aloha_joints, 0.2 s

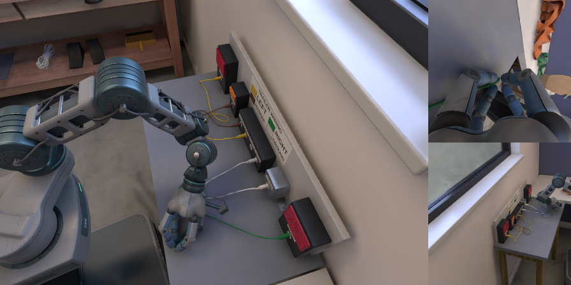R joints -58 69 61 93 60 41 132, 377 -143 825, -54 -56 -63, -82 17 55, 19, tips 0 -19 157, 17 0 157, 0 19 156, -19 0 157. Torso joints 588. Base. Camera 410 -312 1556, 23 49 -84, 91 -41 0
[-1.010, 1.202, 1.063, 1.616, 1.051, 0.724, 2.302, 0.12, 0.000, -0.019, 0.157, 0.017, 0.000, 0.157, 0.000, 0.019, 0.156, -0.019, 0.000, 0.157, 0.588, 0.000, 0.000, 0.000]

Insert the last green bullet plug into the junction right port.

[-1.015, 1.205, 1.064, 1.620, 1.047, 0.716, 2.303, 0.11, 0.000, -0.019, 0.157, 0.017, 0.000, 0.156, 0.000, 0.019, 0.156, -0.017, 0.000, 0.156, 0.588, 0.000, 0.000, 0.000]
